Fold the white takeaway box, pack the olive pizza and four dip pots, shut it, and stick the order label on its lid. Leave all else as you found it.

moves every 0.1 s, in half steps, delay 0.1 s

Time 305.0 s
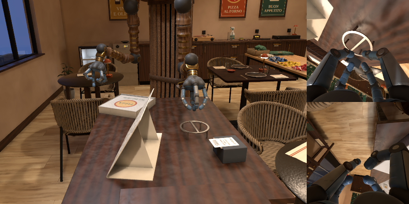C519 R381620694479589460569485429014t500500679i534500632m500534632r466500632e452588804 L551620567503583445498555583040t500530679i529500679m500471679r471500679e552592706

hold
L498500500
hold
hold
L502502496500498500500
L515502475495486506500
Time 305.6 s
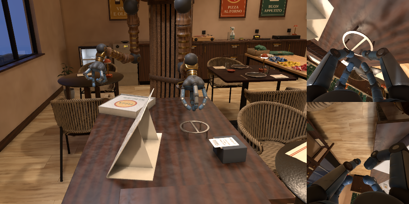C519 R381620694479589460569485429014t500500679i534500632m500534632r466500632e452588804 L551620567503583445498555583040t500530679i529500679m500471679r471500679e552593705

L525504453491472511500
L529506443487468513500
L525506440485468512500
L521506440485468512500
L517506440483468512500
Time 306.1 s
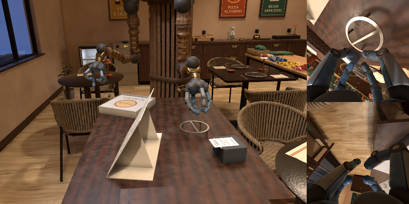C519 R381620694479589460569485429014t500500679i534500632m500534632r466500632e452588804 L557621553510578438471562573040t500530679i530500679m500471679r471500679e549593696

L517508440481470512500
L515510441481470512500
L515508439479470512500
L515508439479470512500
L513508439481470512500
